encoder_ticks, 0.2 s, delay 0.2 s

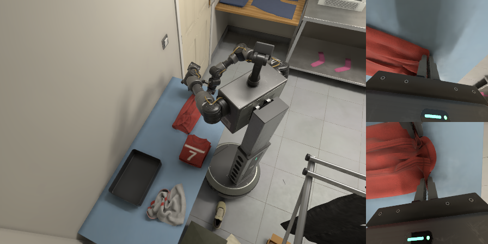R joints 73 9 -112 93 -51 -26 -45, 469 -14 17, 17 21 -96, 55 -83 -9, 6. L joints 76 -12 -129 36 -62 29 -1, 561 45 17, -19 -2 -98, 54 -84 -8, 4. Torso joints 843. Base. Camera -465 725 1573, 46 -24 -85, -55 -83 -6
2878,2153,778,3103,1464,1757,1531,6,2918,1911,580,2455,1346,2382,2039,4,843,0,0,2048

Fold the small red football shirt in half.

2890,2154,789,3113,1442,1781,1545,0,2938,1938,604,2491,1344,2355,2037,0,843,0,0,2048
